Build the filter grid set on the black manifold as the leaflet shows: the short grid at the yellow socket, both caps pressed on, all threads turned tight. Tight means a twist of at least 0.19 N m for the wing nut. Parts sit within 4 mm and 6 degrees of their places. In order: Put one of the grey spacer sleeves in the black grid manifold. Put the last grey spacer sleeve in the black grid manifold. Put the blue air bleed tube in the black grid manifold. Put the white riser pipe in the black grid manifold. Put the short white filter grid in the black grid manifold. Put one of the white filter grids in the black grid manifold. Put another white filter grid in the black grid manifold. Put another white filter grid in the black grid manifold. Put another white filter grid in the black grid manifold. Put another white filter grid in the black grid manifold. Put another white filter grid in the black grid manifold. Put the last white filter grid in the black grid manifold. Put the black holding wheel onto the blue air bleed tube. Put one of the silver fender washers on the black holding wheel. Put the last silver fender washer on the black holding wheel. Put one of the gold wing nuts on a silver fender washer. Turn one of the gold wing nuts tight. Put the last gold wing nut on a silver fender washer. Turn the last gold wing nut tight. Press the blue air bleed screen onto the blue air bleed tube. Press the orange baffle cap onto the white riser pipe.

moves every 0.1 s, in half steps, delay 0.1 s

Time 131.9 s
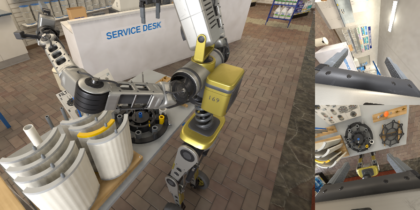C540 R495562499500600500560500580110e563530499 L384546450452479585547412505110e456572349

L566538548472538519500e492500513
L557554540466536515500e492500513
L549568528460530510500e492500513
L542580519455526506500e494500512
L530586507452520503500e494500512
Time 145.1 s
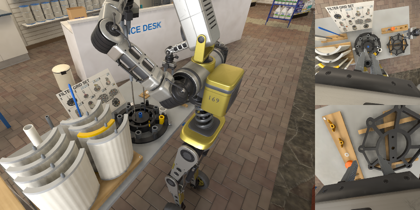C540 R527692582500600500580500441060e580602548 L464569471485596525585500552016e463547393

L500558500
L500588500
L500606500e471532482
L500614500e474532485
L500616500
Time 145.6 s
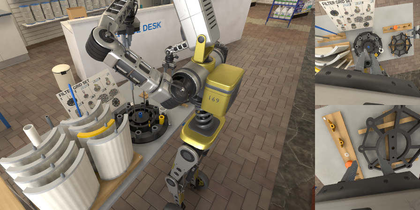C540 R527692582500600500580500441060e580602548 L464584471485596525585500552016e458552389

L500616500
L500616500
L500616500
L500614500e482536509
L500614500
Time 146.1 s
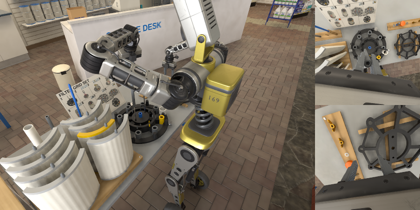C540 R527692582500600500580500441060e580602548 L464617472485596525585500552016e450564389

L500608500
L500588500
L500560500
L500534500
L500518500
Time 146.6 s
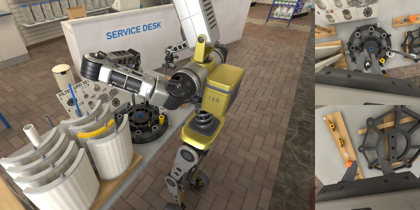C540 R527692582500600500580500441060e580602548 L464646471485596525585500552016e447574393

L500506500
hold
hold
L500500500500500500519
hold
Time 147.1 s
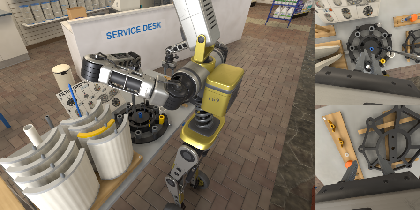C540 R527692582500600500580500441060e580602548 L464649471485596525585500552017e446575394

hold
hold
L500486500
L500460500
L500432500e512464486
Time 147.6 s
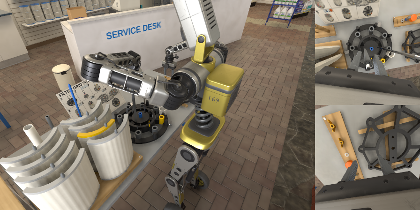C540 R527692582500600500580500441060e580602548 L464647471485596525585500552035e446574394

L499410498
L488412494500496500500
L468438484499492498500
L456466478499490498500
L455484476500490500500
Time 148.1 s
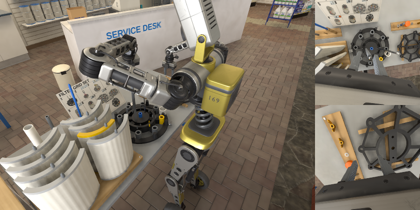C540 R527692582500600500580500441060e580602548 L460626469485596524583499555035e449566387

L447496472498488501500
L428504461497484500500
L413510450497480500500e497516452
L402516443497478500500e498518451
L397520442498476501500e498522454
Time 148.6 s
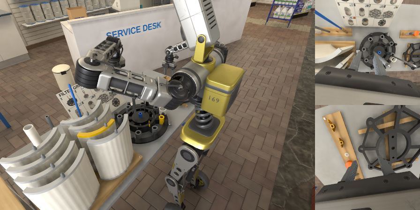C540 R527692582500600500580500441060e580602548 L443626460482596521575500566035e448569377

L396524441498476501500
L397524440498476501500
L397524440498476501500
L397524440498476501500
L397524440500476503500
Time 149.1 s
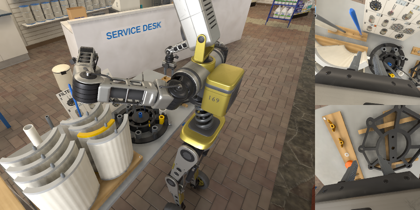C540 R527692582500600500580500441060e580602548 L411633442478596514557501582035e447577366

L397524440498476504503e498512497
L397524440498476504500e494510509
L397522442500478503500
L397524442501478504500
L401524444502478503500
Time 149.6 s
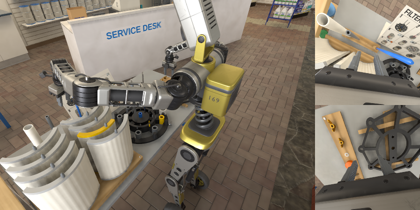C540 R527692582500600500580500441060e580602548 L382640425473596508537502593038e446581367

L406522448504478502500
L426522461504484502500
L456526478503490500500
L478522491
hold
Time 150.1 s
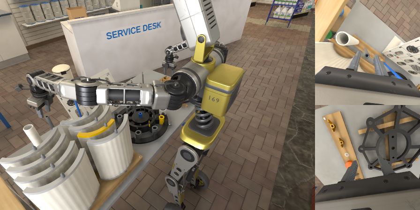C540 R527692582500600500580500441060e580602548 L363647414472596506522500598038e443589377

hold
hold
L500500500
hold
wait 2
L498516501
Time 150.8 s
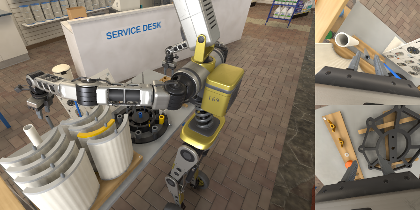C540 R527692582500600500580500441060e580602548 L363647414472596506522500598038e443590378

L498532501
L500544503
L498548501
L498542501
L500530500
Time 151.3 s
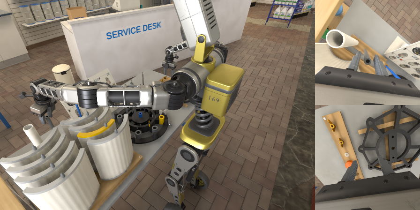C540 R527692582500600500580500441060e580602548 L362657414472596506522500598038e442594379

L500516500
hold
hold
L502500499501498502462
hold
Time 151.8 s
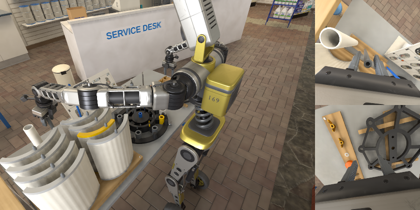C540 R527692582500600500580500441060e580602548 L362660414472596507522500598038e442596379

L500500500500500500500
hold
hold
hold
L500472500
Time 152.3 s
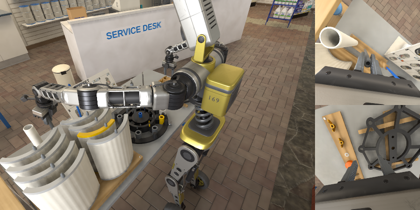C540 R527692582500600500580500441060e580602548 L362661414471596507522500598016e442596379

L500444500
L502422499
L508414504500502500500
L530416520500508500500
L554422535500512500500e514448465
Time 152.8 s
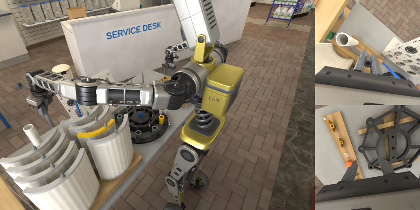C540 R527692582500600500580500441060e580602548 L364643415471596507523500597016e443589377

L571426544500516500500
L580426550500518500500
L582428553500520497500
L584428555500520497500
L583428558500520500500
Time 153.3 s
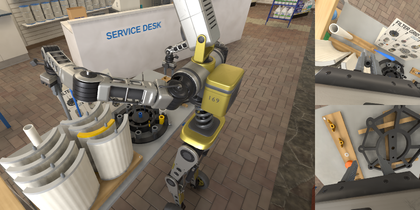C540 R527692582500600500580500441060e580602548 L385622428473596511539500592016e447577368

L583426558500520500500
L583428558502520499500
L583428558502520499500e513460518
L582430556499518498500e514458525
L581432554499518498500e513462530
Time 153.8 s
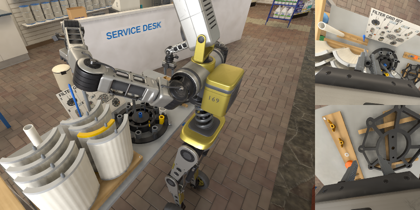C540 R527692582500600500580500441060e580602548 L408602443475595516555500583016e450567370

L579436556500520500500e515464534
L579436556500520500500e518462537
L582436559500520500500
L584436562500522500500
L585440564502522499500
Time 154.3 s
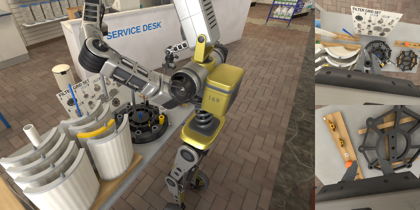C540 R527692582500600500580500441060e580602548 L431584459479596520570501571016e455556380

L586442565502522499500
L588446564500524500500
L588452561501524502500
L581462552501520502500
L571470542500518500500e534478539
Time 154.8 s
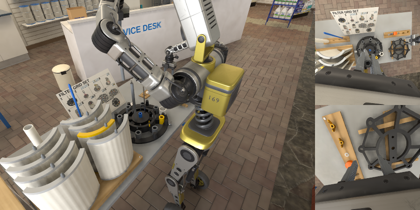C540 R527692582500600500580500441060e580602548 L455569476484596525584501554016e463548396

L558480531502514499500
L551486524502512499500
L558488524500514500500
L570490527500516500500
L560496523500512500500
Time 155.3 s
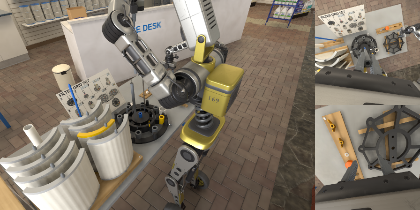C540 R527692582500600500580500441060e580602548 L470565484487596527590500543016e470543405

L538502514500508500500
L518504507
R500500500
hold
hold
hold
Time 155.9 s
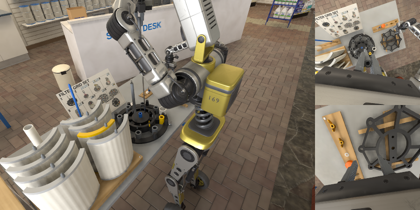C540 R527692582500600500580500441060e580602548 L480565488489596527593500537016e473542408

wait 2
L500500503
L499500506
L499500508
L500500510
L502500509
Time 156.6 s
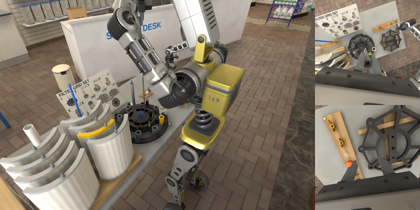C540 R528692582500600500580500441060e580602548 L479565489489596527593500537016e473543409

L499500508
L499500508
L500500510
L500502507
L500506503
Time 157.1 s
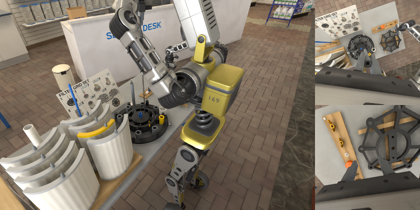C540 R527692582500600500580500441060e580602548 L479565491489596527593500537016e474543412

L500510500
L499510498
L499510498
L500510500
L500512500
